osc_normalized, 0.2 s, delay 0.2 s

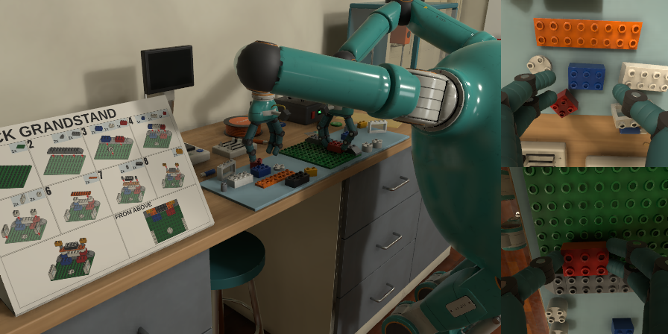R 412 11 47, 0 1 -100, 100 2 0, 41, tips 0 -29 145, 12 30 146, -12 29 146. L 468 272 72, 1 -1 -100, 2 100 -1, 57, tips 0 38 145, 12 -36 146, -12 -36 147. Base. Camera -320 1129 494, 65 -67 -37, -72 -70 0

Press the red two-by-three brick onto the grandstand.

[-0.005, 0.004, -0.006, 0.000, 0.000, 0.000, 0.58, 0.000, 0.000, 0.000, 0.000, 0.000, 0.000, 0.000, 0.000, 0.000, 0.000, 0.000, 0.000, 0.000, 0.000, 0.000, 0.09, 0.000, 0.000, 0.000, 0.000, 0.000, 0.000, 0.000, 0.000, 0.000, 0.000, 0.000, 0.000]
